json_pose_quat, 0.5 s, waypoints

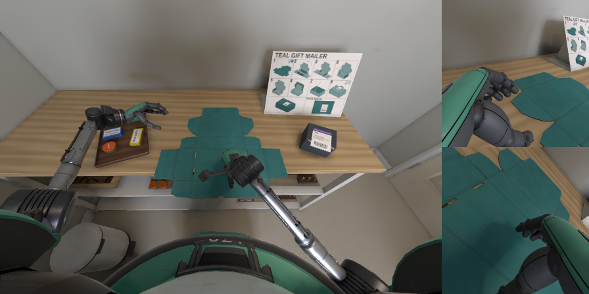R 366 -12 52, 0 0 -100, 98 22 0, 96, tips 15 -12 123, 21 106 124, 4 106 125, -13 107 122, -28 104 102. L 572 287 114, 1 -77 -64, -94 22 -28, 64, tips 15 -9 125, 21 -87 126, 4 -90 125, -12 -90 122, -28 -91 108. Base. Head 2 50. Camera 102 4 561, 60 3 -80, 4 -100 0
{"right": {"position": [0.366, -0.012, 0.052], "rotation": [0.001, -0.624, -0.781, 0.000], "gripper": 0.096, "thumb": [0.015, -0.012, 0.123], "index": [0.021, 0.106, 0.124], "middle": [0.004, 0.106, 0.125], "ring": [-0.013, 0.107, 0.122], "little": [-0.028, 0.104, 0.102]}, "left": {"position": [0.572, 0.287, 0.114], "rotation": [0.236, 0.517, -0.743, 0.353], "gripper": 0.064, "thumb": [0.015, -0.009, 0.125], "index": [0.021, -0.087, 0.126], "middle": [0.004, -0.090, 0.125], "ring": [-0.012, -0.090, 0.122], "little": [-0.028, -0.091, 0.108]}, "base": [0.000, 0.000, 0.000], "head": [0.043, 0.873]}

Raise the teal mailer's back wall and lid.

{"right": {"position": [0.365, -0.009, 0.030], "rotation": [0.005, -0.625, -0.781, -0.003]}, "left": {"position": [0.592, 0.273, 0.115], "rotation": [0.465, 0.628, -0.511, 0.359], "gripper": 0.070, "thumb": [0.015, -0.004, 0.124], "index": [0.021, -0.088, 0.126], "middle": [0.004, -0.090, 0.126], "little": [-0.028, -0.092, 0.108]}}
